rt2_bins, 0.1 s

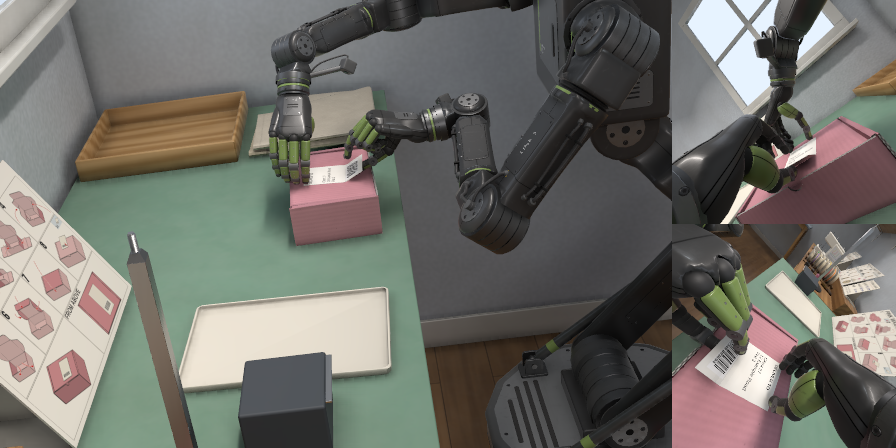R 553 -19 871, 9 0 -100, 6 100 0, 42, tips 15 18 124, 21 75 125, 4 76 126, -12 77 122, -27 78 109. L 455 -20 881, 74 5 -67, -67 -3 -74, 10, tips 15 -27 124, 16 -62 125, 6 -42 69, -10 -40 63, -22 -40 56. Base. Camera 416 1632 1598, 5 -89 -46, -99 1 -14

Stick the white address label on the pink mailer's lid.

0 128 128 128 128 128 128 139 128 128 128 128 128 128 128 128 128 128 128 128 128 128 128 128 128 128 128 128 128 222 128 128 128 128 128 128 128 128 128 128 128 128 128 128 128 128 128 128
